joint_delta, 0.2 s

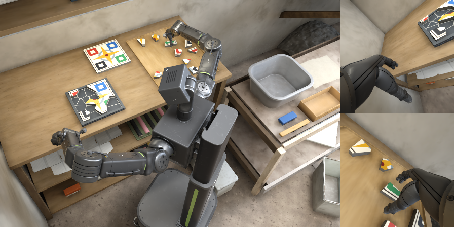R joints 108 83 -121 67 76 -47 38, 479 -682 49, 0 1 -100, 71 -70 -1, 73, tips 13 -3 105, 20 82 105, 6 82 105, -9 34 56, -18 33 50. L joints -33 134 16 116 78 -25 57, 519 268 111, 0 -1 -100, -98 18 0, 79, tips 13 7 104, 20 -85 106, 5 -85 105, -8 -34 55, -18 -33 50. Torso joints 637. Base. Camera -242 790 1492, 25 -54 -80, -87 -48 6

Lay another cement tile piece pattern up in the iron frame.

R477484501445543528455501t500500500i500500500m500499500r500500499l501500499 L500500500500501500499499t500501500i500501500m500500500r500500500l499500499 B500500500
